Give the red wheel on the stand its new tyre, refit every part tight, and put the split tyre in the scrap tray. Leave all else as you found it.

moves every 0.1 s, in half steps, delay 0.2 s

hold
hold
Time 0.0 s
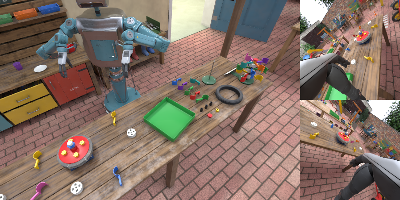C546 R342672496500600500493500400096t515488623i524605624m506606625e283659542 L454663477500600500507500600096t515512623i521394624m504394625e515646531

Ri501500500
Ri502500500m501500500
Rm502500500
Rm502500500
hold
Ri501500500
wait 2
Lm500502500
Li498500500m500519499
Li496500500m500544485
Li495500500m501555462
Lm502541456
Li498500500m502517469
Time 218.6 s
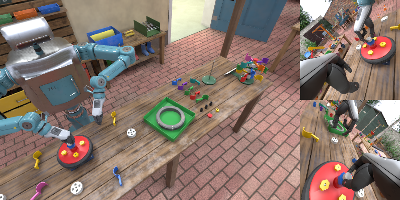C546 R382696363501600500599499484009t515530624i515563625m507545563e286648354 L421687394499600500498500600022t515479624i515427625m506456574e459636481

R498518500m500501499
R498524500
R498528500
R500532500
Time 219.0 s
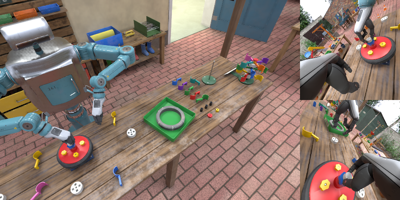C546 R382696363502600499599498484008t515531624i515563625m507545563e286648354 L421687394500600500498500600022t515479624i515427625m506456574e459636481

hold
hold
hold
R498520502
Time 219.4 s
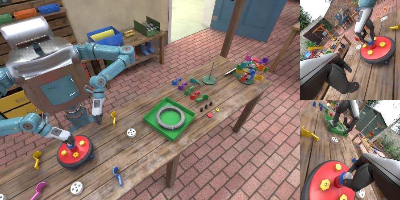C546 R382697363502600499599498484008t514530624i515562624m507545563e286649354 L421687394500600500498500600022t515479624i515427625m506456574e459636481

R498512502
R498504500
R498496502
R500496502
hold
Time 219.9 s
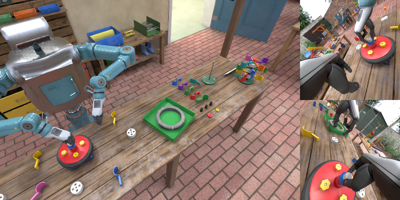C546 R382696363501600500599499484008t514530624i515562624m507545563e286648354 L421687394499600500498500600022t515479624i515427625m506456574e459636481

hold
R500502500
R500506500t504531487i506470487
Rt501511497i502489497
Rt500499500i500501500
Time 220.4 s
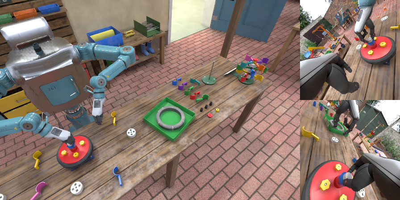C546 R382696363501600500599499484009t514530624i515562625m507545563e286648354 L421687394500600500498500600022t515479624i515427625m506456574e459636481

Rt500499500i500501500
Rt500499500i500502500
Rt500499500i500502500
Rt500494500i500505500m500499502
